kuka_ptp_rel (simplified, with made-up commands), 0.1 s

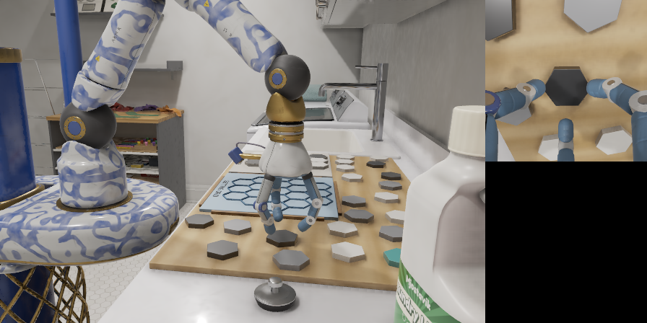R joints 1 25 -17 107 10 49 -74, 485 -106 51, 0 0 -100, 62 78 1, 50, tips 0 -33 147, 29 16 146, -29 16 146. Torso joints 586. Base. Camera 526 -784 328, -16 96 -24, 99 17 0

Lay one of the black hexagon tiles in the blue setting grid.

PTP_REL {A1 -0.06, A2 0.03, A3 0.06, A4 0.30, A5 0.03, A6 -0.34, A7 0.05}
GRIP(50.6)
